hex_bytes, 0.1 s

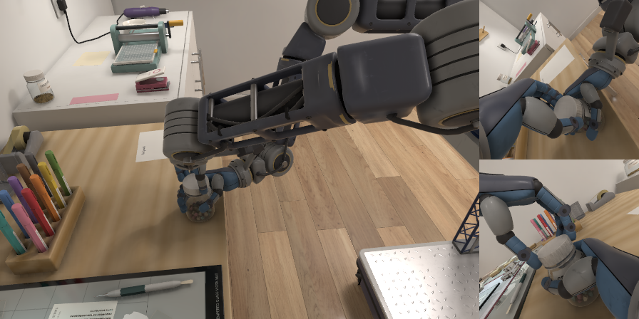R -110 479 471, -36 10 -93, -93 0 36, 30, tips 13 18 103, 17 62 104, 4 59 104, -11 63 101. L -104 438 496, -1 100 2, 35 2 -94, 40, tips 22 -12 104, 16 -66 105, 1 -64 105, -11 -56 102. Camera 527, -2 62 79, 100 4 0

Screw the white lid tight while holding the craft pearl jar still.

8008017FE7FF800800D16800800800800800800800800800800800800800802800807800839AF37F07FC8038008008008008008008007EF805
